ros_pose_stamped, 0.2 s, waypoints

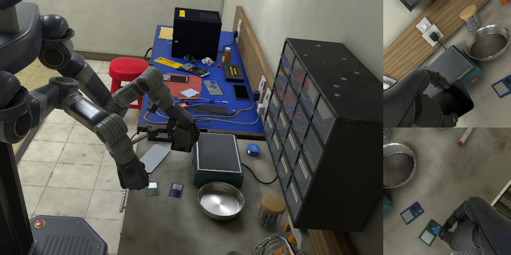R 417 -106 88, 20 64 -74, 32 -76 -57, 0, tips 18 43 124, 17 52 125, 6 45 63, -10 43 56, -22 41 51. L 519 62 122, 0 0 -100, -99 11 0, 52, tips 14 -24 124, 24 -90 126, 7 -93 126, -10 -42 56, -22 -41 51. Camera 469 -925 852, 7 82 -56, 99 -2 10
right_pose: {position: {x: 0.4172, y: -0.1056, z: 0.0880}, orientation: {x: -0.925, y: -0.120, z: -0.151, w: 0.328}}
right_gripper: {position: 0.0000}
right_thumb: {thumb_x: 0.0180, thumb_y: 0.0431, thumb_z: 0.1237}
right_index: {index_x: 0.0171, index_y: 0.0523, index_z: 0.1247}
right_middle: {middle_x: 0.0064, middle_y: 0.0450, middle_z: 0.0630}
right_ring: {ring_x: -0.0100, ring_y: 0.0431, ring_z: 0.0558}
right_little: {little_x: -0.0221, little_y: 0.0414, little_z: 0.0506}
left_pose: {position: {x: 0.5188, y: 0.0617, z: 0.1219}, orientation: {x: 0.667, y: -0.745, z: 0.001, w: 0.000}}
left_gripper: {position: 0.0523}
left_thumb: {thumb_x: 0.0140, thumb_y: -0.0239, thumb_z: 0.1244}
left_index: {index_x: 0.0237, index_y: -0.0898, index_z: 0.1258}
left_middle: {middle_x: 0.0065, middle_y: -0.0926, middle_z: 0.1257}
left_ring: {ring_x: -0.0104, ring_y: -0.0421, ring_z: 0.0562}
left_little: {little_x: -0.0218, little_y: -0.0414, little_z: 0.0512}

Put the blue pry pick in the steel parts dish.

right_pose: {position: {x: 0.4673, y: -0.1208, z: 0.0881}, orientation: {x: -0.939, y: -0.167, z: -0.132, w: 0.270}}
right_thumb: {thumb_x: 0.0243, thumb_y: 0.0715, thumb_z: 0.1082}
right_index: {index_x: 0.0216, index_y: 0.0274, index_z: 0.1108}
right_middle: {middle_x: 0.0064, middle_y: 0.0450, middle_z: 0.0629}
right_ring: {ring_x: -0.0102, ring_y: 0.0433, ring_z: 0.0557}
right_little: {little_x: -0.0218, little_y: 0.0415, little_z: 0.0504}
left_pose: {position: {x: 0.5639, y: 0.0575, z: 0.1211}, orientation: {x: 0.686, y: -0.727, z: 0.005, w: -0.004}}
left_gripper: {position: 0.0377}
left_thumb: {thumb_x: 0.0176, thumb_y: -0.0471, thumb_z: 0.1175}
left_index: {index_x: 0.0224, index_y: -0.0768, index_z: 0.1257}
left_middle: {middle_x: 0.0061, middle_y: -0.0773, middle_z: 0.1242}
left_ring: {ring_x: -0.0106, ring_y: -0.0424, ring_z: 0.0559}
left_little: {little_x: -0.0211, little_y: -0.0407, little_z: 0.0518}
